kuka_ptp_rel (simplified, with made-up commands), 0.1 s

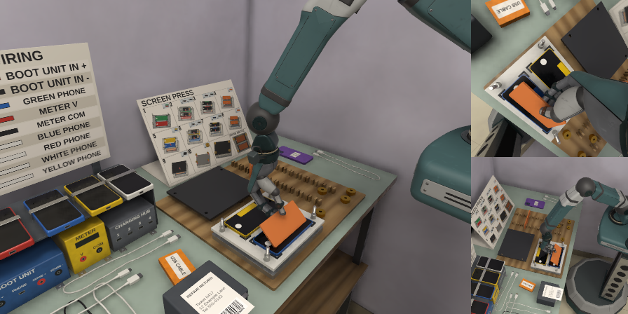R joints -36 48 106 34 25, 377 265 95, -67 -17 -72, 72 10 -69, 7, tips 15 35 124, 24 57 125, 7 57 125. Torso joints 742. Base. Camera -31 735 563, 69 -56 -46, -63 -78 1

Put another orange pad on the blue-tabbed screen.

GRIP(28.6)
SET_index({index_x -0.1, index_y 1.6, index_z -0.1})
SET_middle({middle_x 0.0, middle_y 1.2, middle_z -0.1})
